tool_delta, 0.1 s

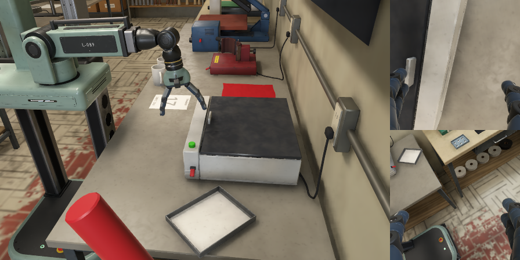R -760 277 583, 59 77 -24, -56 17 -81, 126, tips 0 -75 146, 12 74 147, -12 74 147. L -60 521 982, 14 99 -7, -99 13 -4, 126, tips 0 75 145, 12 -74 147, -12 -74 147. Camera 692, -2 53 85, 100 3 0

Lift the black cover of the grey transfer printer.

R500500500 L484503513500496514500
